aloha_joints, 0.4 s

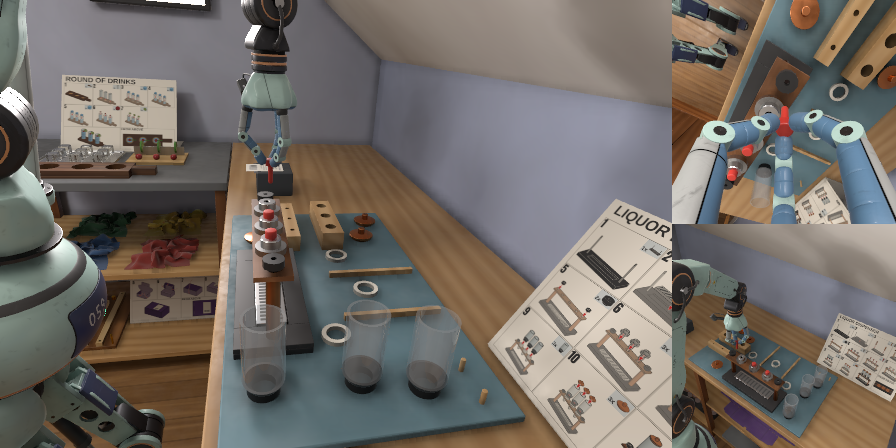R joints -15 3 116 -2 53 16, 370 101 248, 1 1 -100, 100 0 1, 12, tips 0 -13 146, 12 7 145, -13 7 146. Torso joints 284. Base. Camera 328 -634 449, 21 89 -41, 98 -20 7
[-0.266, 0.053, 2.026, -0.035, 0.931, 0.287, 0.08, 0.000, -0.013, 0.146, 0.012, 0.007, 0.145, -0.013, 0.007, 0.146, 0.284, 0.000, 0.000, 0.000]

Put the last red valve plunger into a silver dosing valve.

[-0.191, 0.047, 2.093, -0.035, 0.876, 0.215, 0.00, 0.000, -0.005, 0.142, 0.001, 0.001, 0.139, -0.001, 0.000, 0.139, 0.284, 0.000, 0.000, 0.000]
